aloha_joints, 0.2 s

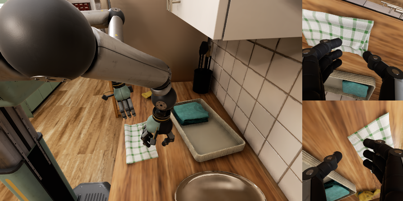R joints 102 19 -127 89 -50 20 -3, 540 -80 1034, -10 17 -98, -96 24 14, 40, tips 0 -30 145, 23 28 147, 0 28 147, -23 28 147. L joints 92 41 -115 130 -60 -25 94, 409 130 1027, 20 -15 -97, -17 97 -18, 38, tips 0 29 145, 23 -28 146, 0 -28 147, -23 -28 147. Torso joints 916. Base. Camera 524 -529 1524, 0 84 -55, 100 -3 -4
[1.602, 0.716, -2.007, 2.271, -1.051, -0.438, 1.639, 0.31, 0.000, 0.029, 0.145, 0.023, -0.028, 0.146, 0.000, -0.028, 0.147, -0.023, -0.028, 0.147, 1.779, 0.332, -2.212, 1.561, -0.869, 0.352, -0.059, 0.32, 0.000, -0.030, 0.145, 0.023, 0.028, 0.147, 0.000, 0.028, 0.147, -0.023, 0.028, 0.147, 0.916, 0.000, 0.000, 0.000]

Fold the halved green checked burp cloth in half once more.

[1.599, 0.702, -2.012, 2.295, -1.070, -0.465, 1.667, 0.31, 0.000, 0.029, 0.145, 0.023, -0.029, 0.147, 0.000, -0.027, 0.147, -0.023, -0.028, 0.147, 1.787, 0.333, -2.226, 1.561, -0.863, 0.353, -0.108, 0.31, 0.000, -0.029, 0.145, 0.023, 0.028, 0.147, 0.000, 0.028, 0.147, -0.023, 0.027, 0.147, 0.916, 0.000, 0.000, 0.000]
